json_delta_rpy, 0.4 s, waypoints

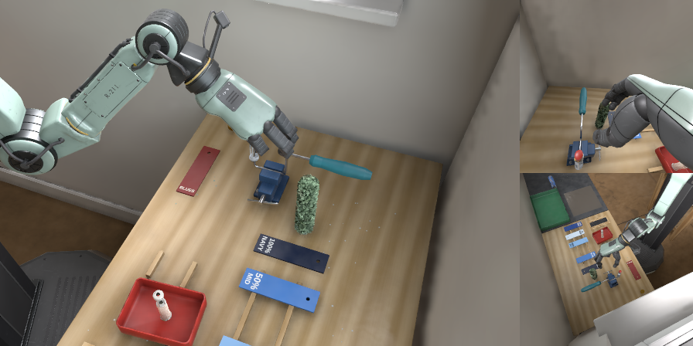R 662 -8 228, 32 23 -92, 66 -75 4, 59, tips 20 17 149, 30 95 150, 8 96 150, -14 48 80. Base. Camera 611 -632 859, 3 64 -76, 100 -6 -1

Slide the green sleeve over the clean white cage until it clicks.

{"arm": {"position": {"x": 28.3, "y": -53.8, "z": -21.9}, "rotation": {"roll": 15.4, "pitch": -14.5, "yaw": -18.2}, "grip": 0.48, "thumb": {"thumb_x": 0.0, "thumb_y": 1.6, "thumb_z": 0.0}, "index": {"index_x": 0.0, "index_y": -1.7, "index_z": 0.0}, "middle": {"middle_x": 0.0, "middle_y": -1.6, "middle_z": 0.0}, "ring": {"ring_x": 0.5, "ring_y": 0.0, "ring_z": -0.2}}, "base": {"forward": -0.1, "left": 0.0, "turn_left": 0.0}}
